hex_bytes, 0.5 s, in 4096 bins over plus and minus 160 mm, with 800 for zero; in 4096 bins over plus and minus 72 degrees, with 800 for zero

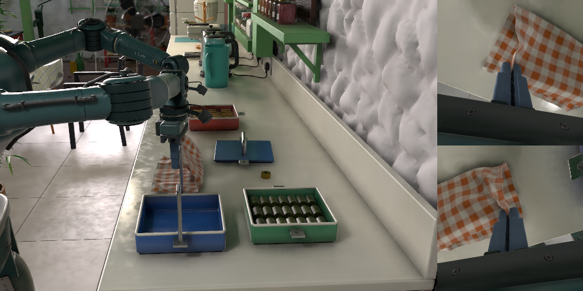R -109 455 1129, 0 100 1, -13 1 -99, 2. L -121 455 1335, 0 100 0, 31 0 -95, 2. Base. Camera 534, 0 34 94, 100 0 0

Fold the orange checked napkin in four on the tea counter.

7BC80D82D800800800FFF7C87EF827800800800FFF800800800
